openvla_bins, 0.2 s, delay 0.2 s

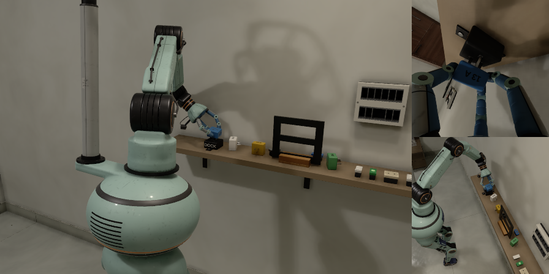R 43 -30 1612, 72 69 -4, 38 -35 85, 39, tips 0 -52 146, 12 10 147, -12 10 147. Base. Camera 533, -1 -95 -30

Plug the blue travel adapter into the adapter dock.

128 130 128 128 128 128 44 128 128 128 128 128 128 128 128 128 128 128 128
